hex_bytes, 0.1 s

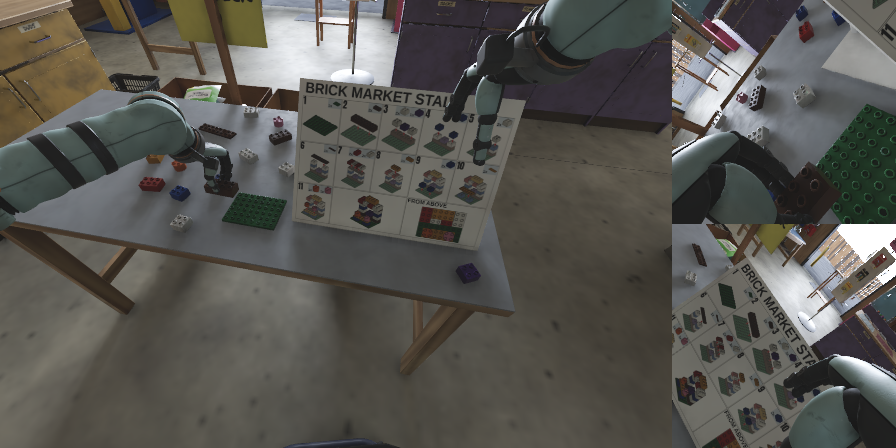R 171 194 319, 0 100 0, -7 0 100, 81, tips 13 -10 103, 18 89 104, 3 90 105. L -247 407 457, -9 99 -8, -23 -10 -97, 26, tips 13 -19 104, 16 -58 105, 3 -57 105. Base. Camera 1272, 1 77 64, 100 -2 0

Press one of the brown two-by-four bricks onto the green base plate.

7FA7FE8008008008000008008008008008008008008008009117667F27D87E17FCDDC800800800800800800800800800800800800
